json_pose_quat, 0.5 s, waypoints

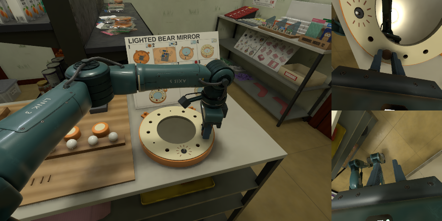R 316 -316 157, 0 0 -100, -6 -100 0, 30. L 507 9 53, 0 0 -100, 97 22 0, 24. Base. Head 17 39. Camera 111 25 449, 74 23 -63, 30 -96 0
{"right": {"position": [0.316, -0.316, 0.157], "rotation": [0.001, 0.999, -0.032, -0.002], "gripper": 0.030}, "left": {"position": [0.507, 0.009, 0.053], "rotation": [0.001, -0.623, -0.782, 0.001], "gripper": 0.024}, "base": [0.000, 0.000, 0.000], "head": [0.301, 0.682]}

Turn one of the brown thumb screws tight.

{"left": {"position": [0.506, 0.009, 0.053], "rotation": [0.000, -0.951, -0.311, 0.001], "gripper": 0.019}, "head": [0.299, 0.682]}
